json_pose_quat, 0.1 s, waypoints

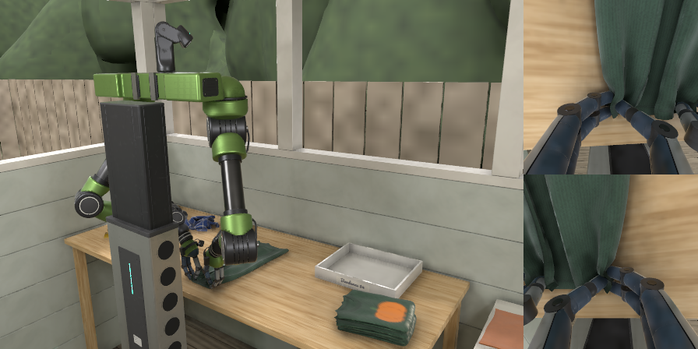R 157 -31 818, 0 10 -99, 1 -99 -10, 0, tips 0 -13 145, 12 3 147, -12 3 146. L 156 89 818, 0 -11 -99, 1 -99 11, 2, tips 0 14 146, 12 -4 148, -12 -5 148. Base. Camera -896 -1204 1659, 73 63 -25, 65 -76 -2
{"right": {"position": [0.157, -0.031, 0.818], "rotation": [0.053, -0.999, -0.004, -0.002], "gripper": 0.000, "thumb": [0.000, -0.013, 0.145], "index": [0.012, 0.003, 0.147], "middle": [-0.012, 0.003, 0.146]}, "left": {"position": [0.156, 0.089, 0.818], "rotation": [0.053, 0.999, 0.003, 0.001], "gripper": 0.002, "thumb": [0.000, 0.014, 0.146], "index": [0.012, -0.004, 0.148], "middle": [-0.012, -0.005, 0.148]}, "base": [0.000, 0.000, 0.000]}

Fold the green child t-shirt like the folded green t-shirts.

{"right": {"position": [0.156, -0.032, 0.823], "rotation": [0.049, -0.999, -0.005, 0.002], "gripper": 0.001, "thumb": [0.000, 0.010, 0.133], "index": [0.012, -0.014, 0.137], "middle": [-0.012, -0.013, 0.137]}, "left": {"position": [0.156, 0.089, 0.822], "rotation": [0.053, 0.999, 0.008, 0.000], "gripper": 0.000, "thumb": [0.000, -0.011, 0.133], "index": [0.012, 0.015, 0.137], "middle": [-0.012, 0.015, 0.137]}}
